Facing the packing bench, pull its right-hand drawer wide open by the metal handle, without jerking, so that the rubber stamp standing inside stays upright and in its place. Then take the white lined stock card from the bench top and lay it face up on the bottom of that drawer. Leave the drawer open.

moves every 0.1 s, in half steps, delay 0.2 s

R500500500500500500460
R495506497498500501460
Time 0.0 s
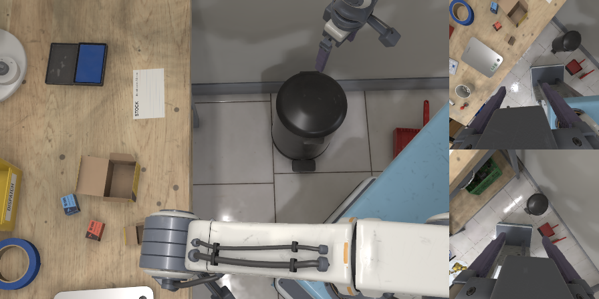C575 R545741359500600500570500571080e588625332 L479705257500600500570500572080e549620251

R489514494495502504474
R471532485491504511500
R455552476483506517500
R437570467477508523500
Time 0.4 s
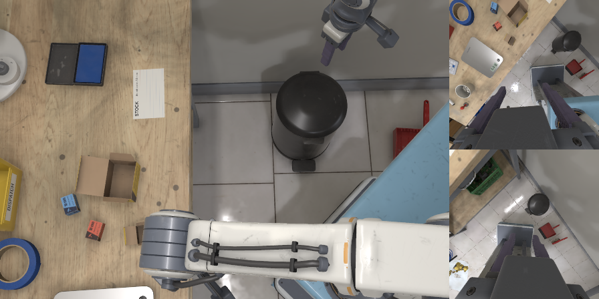C575 R543743358498600498571503571036e587625333 L479705257500600500570500572080e549620251

R423584461474510528500
R418590458471512531500
R416592459469514532500
R418590460469514532500
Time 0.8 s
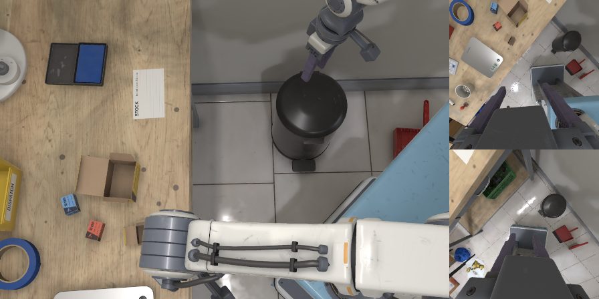C575 R533754353486598486572520567036e579630338 L479705257500600500570500572080e549620251

R416590462471514533500
R416588462471514533500
R415588463472514535500
R416586464471514536500
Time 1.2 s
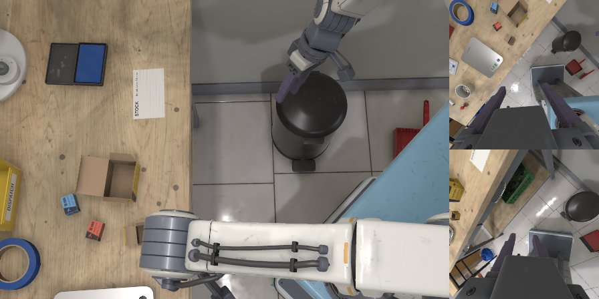C575 R520769346468590471571543556036e566641347 L479705257500600500570500572080e549620251

R416586464471514536500
R415584463469514535500
R415584463469514535500
R416584462469512535500
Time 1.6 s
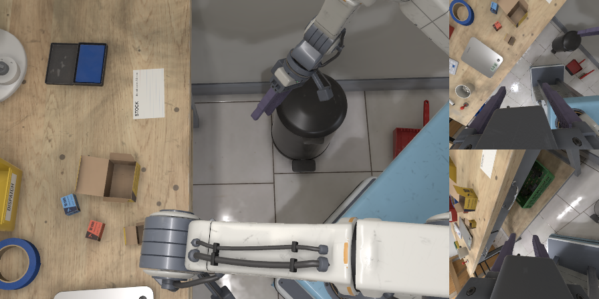C575 R507783339450577460565563541036e553660355 L479705257500600500570500572080e549620251

R416584462469512535500
R418584460469512535500
R416584459468514533500
R419582462469514532500
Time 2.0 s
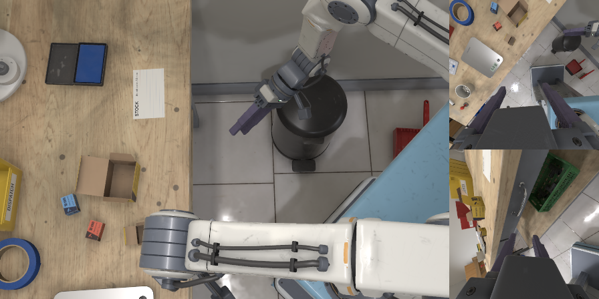C575 R493797333435559452554580525036e544683359 L479705257500600500570500572080e549620251

R423578464471512531500
R438564469477510525500
R456546477483508520500
R474526485489504512500
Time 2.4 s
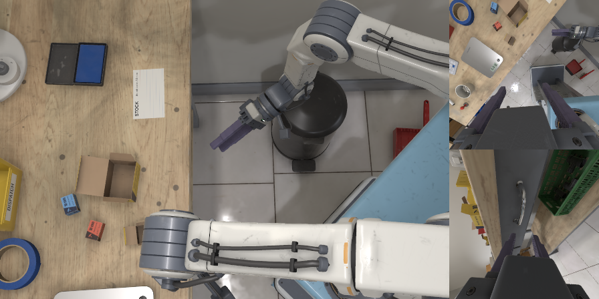C575 R480811328423539449541591507036e539711355 L479705257500600500570500572080e549620251

R486512493
hold
R497500497498500501500
R499500498
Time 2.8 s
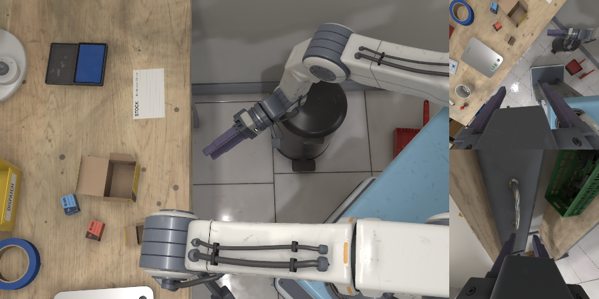C575 R475816325419530449535594501036e540725351 L479705257500600500570500572080e549620251

hold
hold
R490500501
R476502503
R454504505
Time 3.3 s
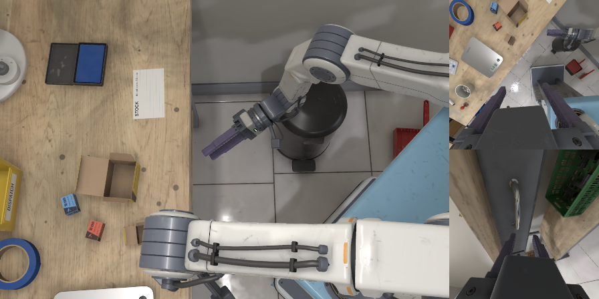C575 R475816325419530449534594500036e540725351 L479705257500600500570500572080e549620251

R436506506
R427504505
R430502502
R446500502
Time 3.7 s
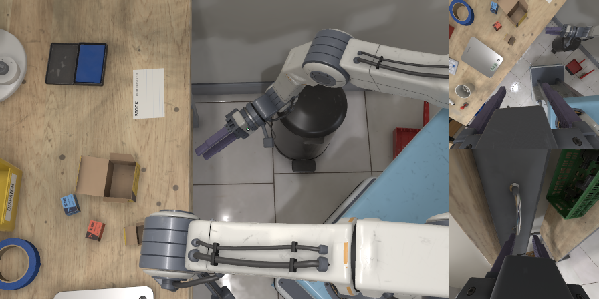C575 R469816326419530449534594500036e540727349 L479705257500600500570500572080e549620251

R463500500
R479500500
hold
hold
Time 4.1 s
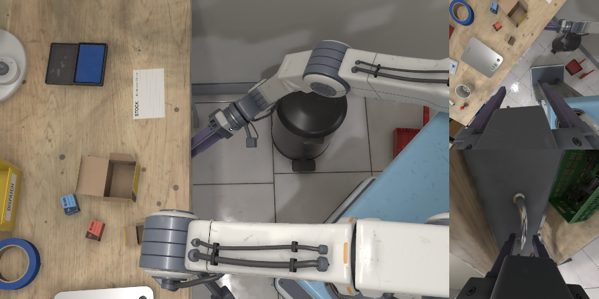C575 R459817326419530449534594500036e541732346 L479705257500600500570500572080e549620251

R500500500500502500464
hold
hold
hold
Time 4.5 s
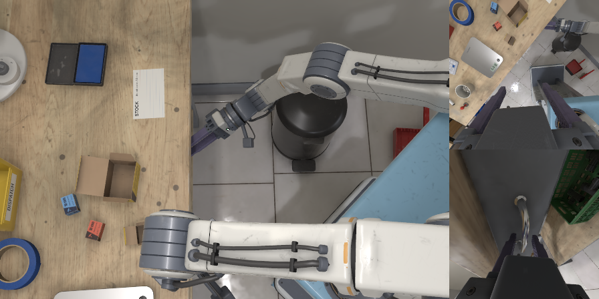C575 R458817326419530449534594500018e541732346 L479705257500600500570500572080e549620251

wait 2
R506500500
R511500501
R521500500
R533500501
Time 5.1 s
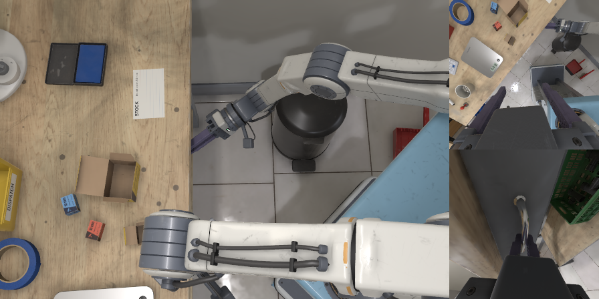C575 R458817326419529450534594499011e541732346 L479705257500600500570500572080e549620251

R548500500
R567500500
R581500501
R588500500
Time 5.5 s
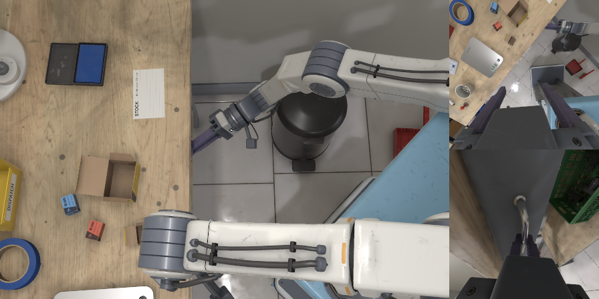C575 R461817326418529450534594499011e540731347 L479705257500600500570500572080e549620251

R596500501
R605500502
R615500501
R618500501
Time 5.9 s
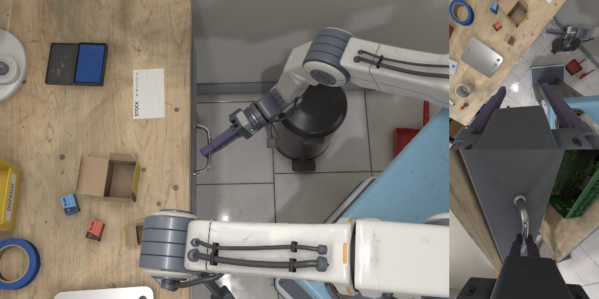C575 R474817326418529450534594499011e541726351 L479705257500600500570500571080e549620251

R620500501
R620500501
R620500501
R620500501
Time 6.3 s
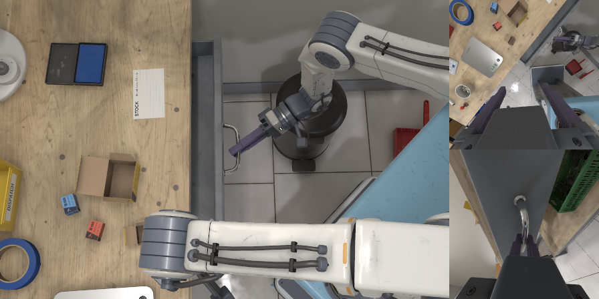C575 R496817326419529450534594499011e546725361 L479705257500600500570500572080e549620251

R620500501
R620500501
R618500501
R618500501
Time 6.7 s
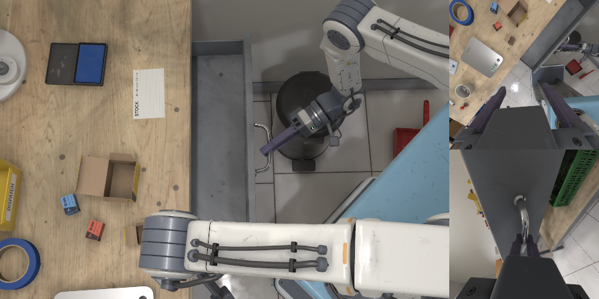C575 R513817326419529450534594499011e553726369 L479705257500600500570500572080e549620251

R616500502
R613500502
R605500502
R596500501
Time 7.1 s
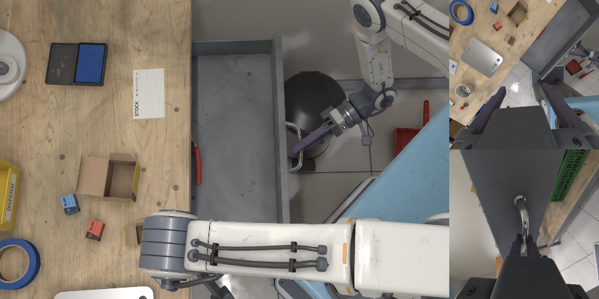C575 R532817327419529449534594499011e569730382 L479705257500600500570500572080e549620251

R582500500
R572500501
R558500500
R545500500
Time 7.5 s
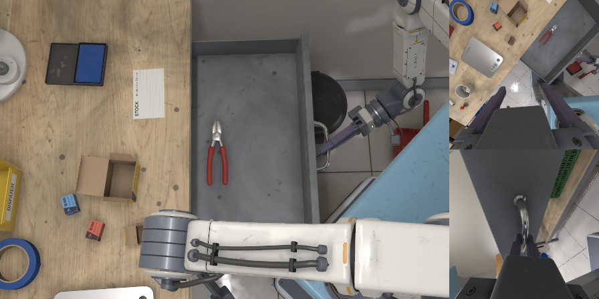C575 R550817327419529449534594499011e596733392 L479705257500600500570500572080e549620251

R534500500
R524500500
R516500500
hold
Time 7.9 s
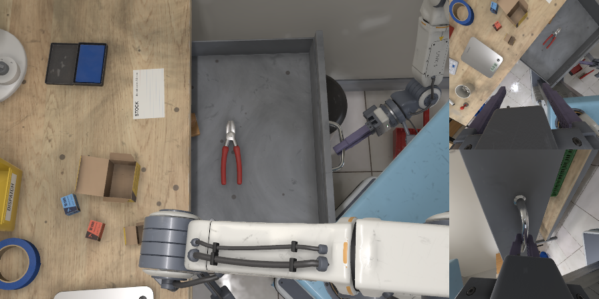C575 R557817327419529449534594499011e606733393 L479705257500600500570500572080e549620251

hold
R503500500
hold
hold
R503500500504498499540
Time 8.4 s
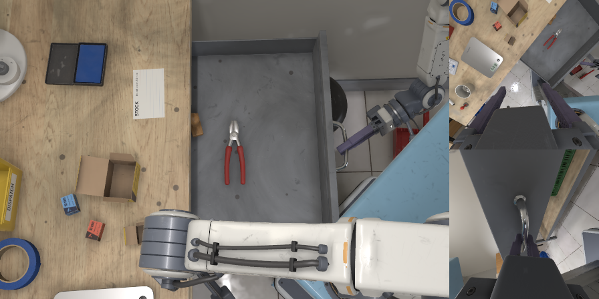C575 R559817327419529449534594499011e609733394 L479705257500600500570500572080e549620251

R503500500504498499540
R501500502503500497533
hold
R506500500500500500500
R518498500
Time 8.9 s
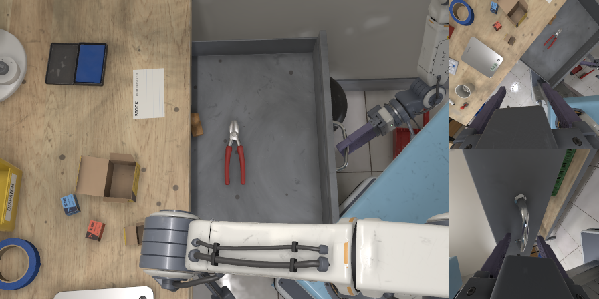C575 R559816327419530449534594500056e609733394 L479705257500600500570500572080e549620251

R535484501
R551462501
R548430500
R528398502
